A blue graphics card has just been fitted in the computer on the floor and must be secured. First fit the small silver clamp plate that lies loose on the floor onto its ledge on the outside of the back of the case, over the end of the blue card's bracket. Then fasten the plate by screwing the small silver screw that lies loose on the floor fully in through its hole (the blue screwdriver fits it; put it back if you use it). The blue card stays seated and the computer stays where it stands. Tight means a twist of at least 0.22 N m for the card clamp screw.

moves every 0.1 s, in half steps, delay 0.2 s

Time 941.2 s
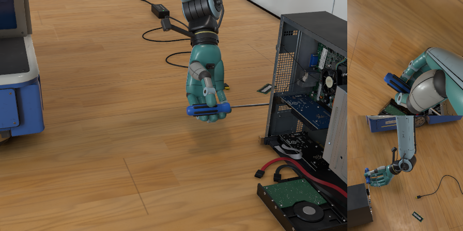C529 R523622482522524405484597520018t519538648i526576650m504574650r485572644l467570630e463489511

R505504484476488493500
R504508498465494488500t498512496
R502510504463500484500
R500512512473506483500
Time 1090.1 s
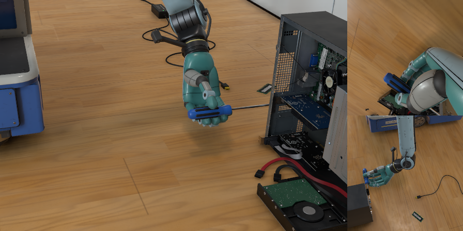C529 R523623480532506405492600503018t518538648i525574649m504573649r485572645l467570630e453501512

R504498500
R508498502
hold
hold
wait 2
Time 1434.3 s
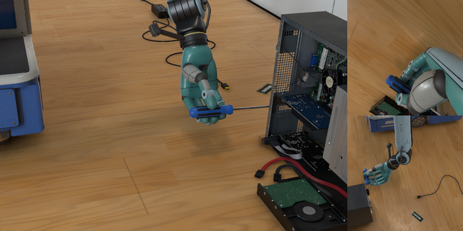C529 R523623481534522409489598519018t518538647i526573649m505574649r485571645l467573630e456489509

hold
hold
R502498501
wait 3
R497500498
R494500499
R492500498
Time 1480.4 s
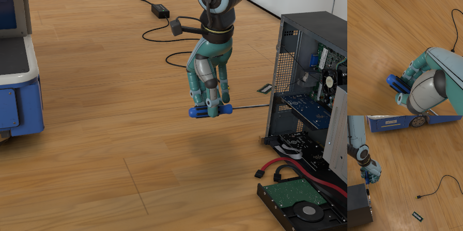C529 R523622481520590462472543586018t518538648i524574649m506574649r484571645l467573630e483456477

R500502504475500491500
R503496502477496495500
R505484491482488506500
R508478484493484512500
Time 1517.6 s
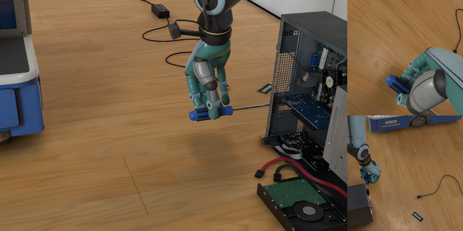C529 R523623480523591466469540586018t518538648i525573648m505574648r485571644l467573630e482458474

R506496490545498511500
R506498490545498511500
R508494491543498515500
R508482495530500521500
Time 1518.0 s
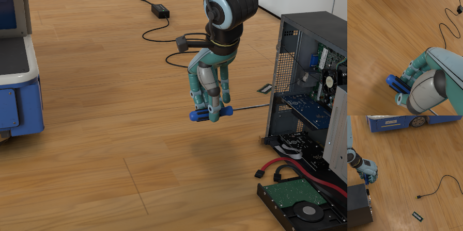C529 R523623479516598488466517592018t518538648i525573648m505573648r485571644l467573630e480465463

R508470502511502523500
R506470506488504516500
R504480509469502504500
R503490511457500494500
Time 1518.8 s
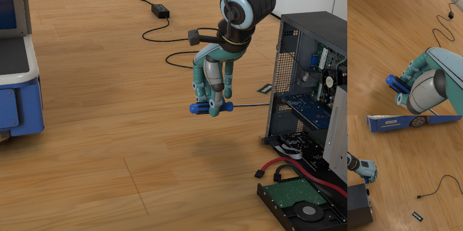C529 R523620480508598482466520592018t518538648i525573648m505573648r485571644l467573630e482461469

R504514490529496495500
R506504490541496506500
R507498488545496511500
R510488487533494515500
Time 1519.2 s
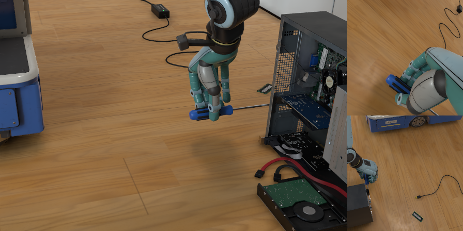C529 R523623479516598487466518592018t518538647i525574648m505574648r485571644l467573630e480464464

R511482486516492517500
R509482489492492509500
R507488497472494499500
R502494504460496489500
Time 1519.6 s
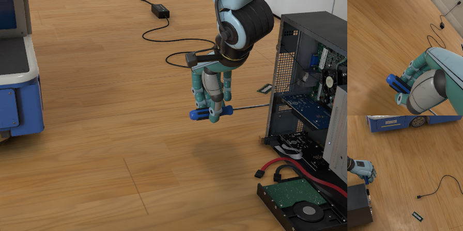C529 R523622478509600503462501593018t519538647i525574648m505574649r485571644l467573630e478471459

R501496510456500484500
R498498515465506485500
R498498518479510489500
R498498515490510494500
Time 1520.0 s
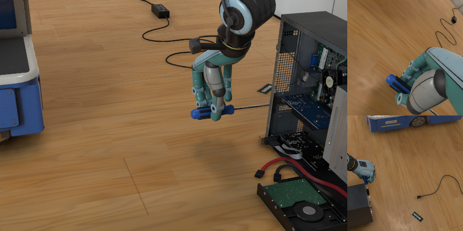C529 R524621478513598484461520590018t518538647i525574648m505574649r485571644l467573630e481462467

R501498510497506498500
hold
hold
hold
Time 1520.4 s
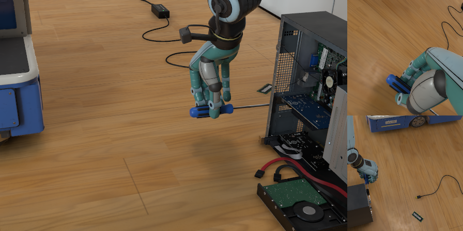C529 R523621479515596477466527590018t518538647i525574648m505574649r485571644l467573630e482460470

R506500494501494498500
R506502487504490498500
R508502484515490502500t498523492
R508500486528492508500
R508498486541496514500
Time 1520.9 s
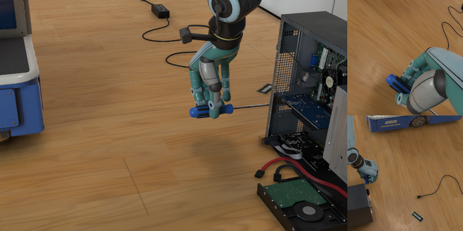C529 R523621479516596478464526589018t518538647i525574648m505574649r485571644l467573630e481461468

R506496490544500516500
R501494506535510512500
R498492522518520509500
R497494528494520501500
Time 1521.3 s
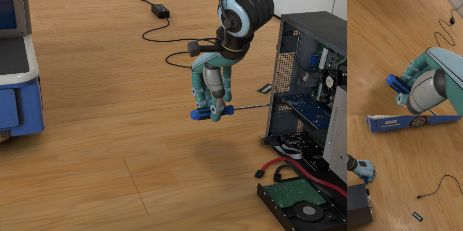C529 R524622478509600497461506592018t518538647i525574648m505574649r485571644l467573630e478470460

R497496524473514495500
R499496516460506489500
R501498510453500488500
R504500493465488488500
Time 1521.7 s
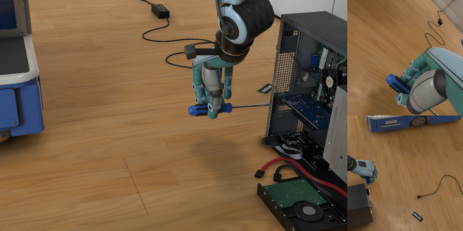C529 R523621481508600494469508595018t518538647i525574648m505574648r485571644l467573630e480465464

R508502479483478490500
R510500473507480497500
R509500477526486504500
R509498485539494512500
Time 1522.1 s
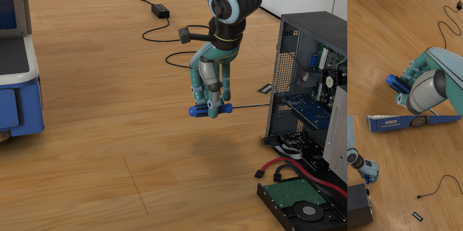C529 R523622479515597479465525590018t518538647i525574648m505574649r485571644l467573630e481461468

R506498490543498515500
R501494506534510514500
R498492522518520509500
R497492528494520501500
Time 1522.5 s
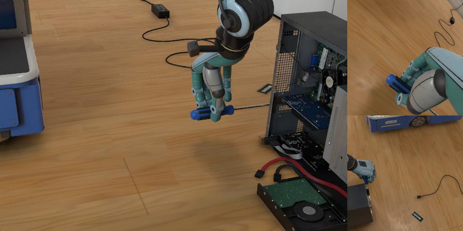C529 R524622478509600497461506592018t518538647i525574648m505574649r485571644l467573630e478470460

R497496524474514493500
R499496516460506489500
R501498510455500489500
R504500493465488488500
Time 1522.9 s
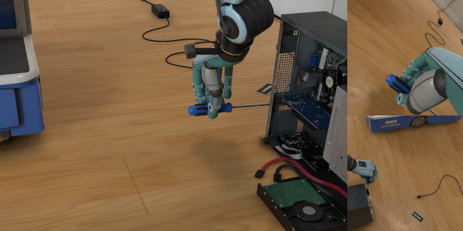C529 R523621481508600494470508595018t518538647i525574648m505574648r485570644l467573630e480465464

R509502477483478490500
R510502473507480497500
R509500477526486504500
R508498484539494512500
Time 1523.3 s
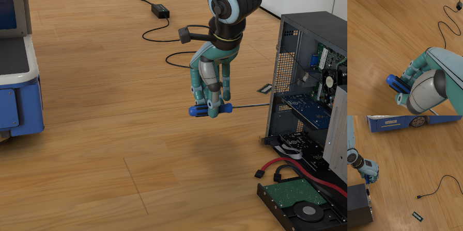C529 R523621479515597479465525590018t518538647i525574648m505574649r485571644l467573630e481461468

R507498488544498513500
R503504499536504506500
R498510511523510498500
R497510517497512489500
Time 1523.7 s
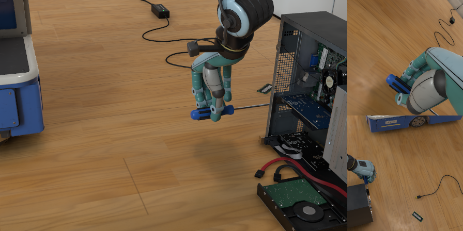C529 R524622478510599497461506592018t518538647i525574648m505574649r485571644l467573630e478471460

R498506515476510485500
R499502513460506485500
R501496510455504486500
R502488508464500494500
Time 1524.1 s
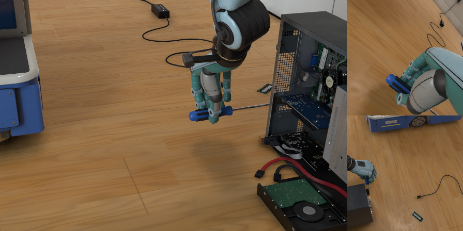C529 R523624480514599496466508594018t518538647i525574648m505574648r485571644l467573630e479467462

R505482503475498503500
R504482500t497524491r500499500
R504488500494498506500
hold
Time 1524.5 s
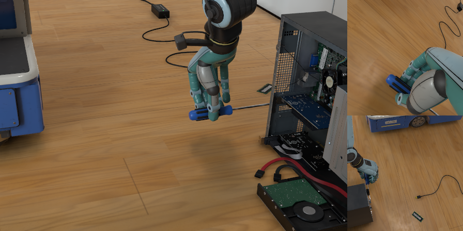C529 R523622480517596479467526591018t518538647i525574648m505574649r485571644l467573630e481460469

hold
hold
hold
R502506501501500494500
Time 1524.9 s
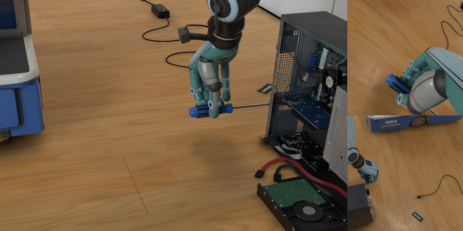C529 R523621480515596477466527590018t518538647i525574648m505574649r485571645l467573630e481460470

R502512501506500490500
R502512497518500494500e499518471
R504506493531498503500
R506500490541498509500r501497499
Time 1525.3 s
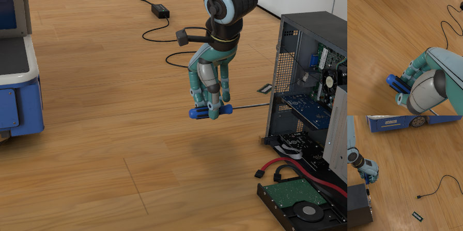C529 R523623480518596480467525591018t518538647i525574648m505574649r485571644l467573630e481461468

R506496490544498513500
R509482494532498520500
R509470496513498525500
R509470501490498517500
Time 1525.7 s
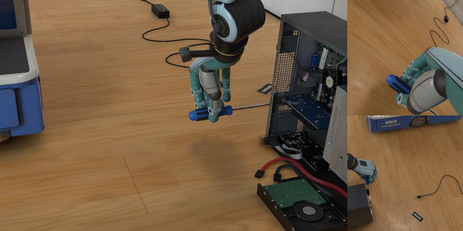C529 R523623480512599500466504594018t518538647i525574648m505574649r485571644l467573630e479469460

R505480503471498505500
R502490508457498494500
R501498510455498486500
R499512509469500478500
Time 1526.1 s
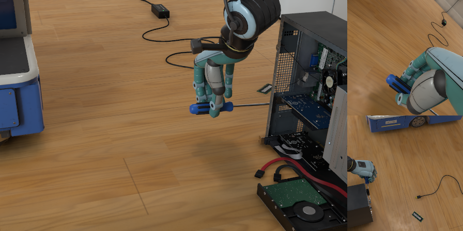C529 R523620480505599491465510593018t518538647i525574648m505574649r485570644l467573630e480466464

R497524505488500474500
R498524499512500481500
R501514494529498495500
R505504491542498505500
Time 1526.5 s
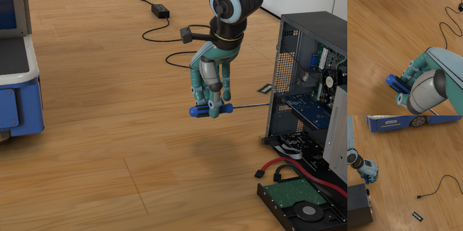C529 R523622480516597480467524591018t518538647i525574648m505574649r485570644l467573630e481461468

R506496490545498511500
R509482494532498520500
R509470496513498525500
R509472501488498519500
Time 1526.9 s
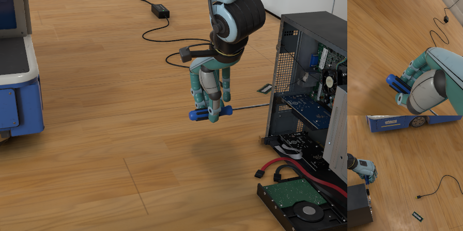C529 R523623480512599500466504594018t518538647i525574648m505574649r485570644l467573630e479469460

R507480504469498504500
R502490508457498494500
R501498510455498486500
R499512509469500478500
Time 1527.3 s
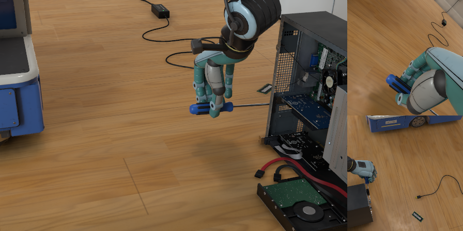C529 R523620480505599491465511593018t518538647i525574648m505574649r485570644l467573630e480466464

R497524505488500474500t499524491r500498500
R498524499512500481500
R501514494528498493500
R505504491542498505500
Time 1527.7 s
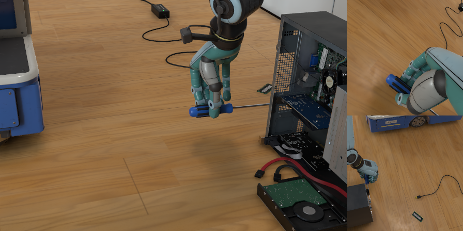C529 R523622480516597480467524591018t518538647i525574648m505574649r485570645l467573630e481461468

R506498490545496511500
R509490485534492514500
R512484481517488515500
R510486487491490506500
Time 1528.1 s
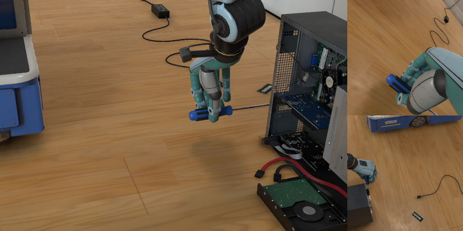C529 R523623480512599500465504593018t518538647i525574648m505574649r485570645l467573630e478470460

R508490495472494497500
R502496504460498489500m500494498r500497499
R499496509455500486500
R498496515465504488500
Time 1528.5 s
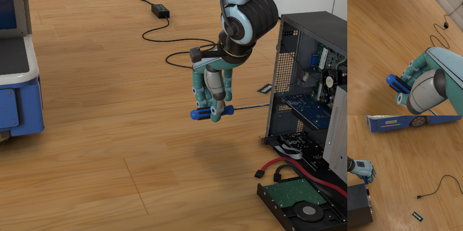C529 R524622478511599493461511591018t518538647i525574648m505574649r485570645l467573630e479467462

R497494520478510494500
hold
R501496510
hold
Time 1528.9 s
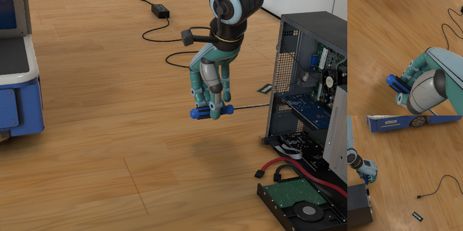C529 R523621479515596478465526590018t518538647i525574648m505574649r485570645l467573630e481460469

hold
hold
R503506499501500494500
R502512497506498490500
R502512492518498494500
